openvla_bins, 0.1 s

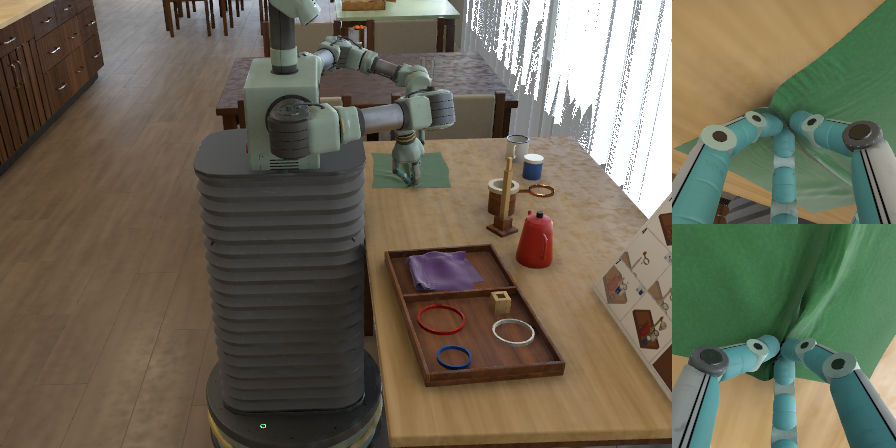R 232 -136 2082, 19 73 65, 97 -5 -23, 3, tips 0 -13 147, 5 3 148, -9 6 147. L 232 -237 2274, -12 95 30, 98 16 -12, 4, tips 0 14 146, 8 -5 147, -6 -3 147. Base. Camera 883, -2 -88 -47

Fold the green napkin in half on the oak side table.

128 128 128 128 128 128 0 128 128 128 128 128 128 129 127 128 128 128 128 128 128 128 0 128 127 129 127 128 128 128 128 128 128 128 128
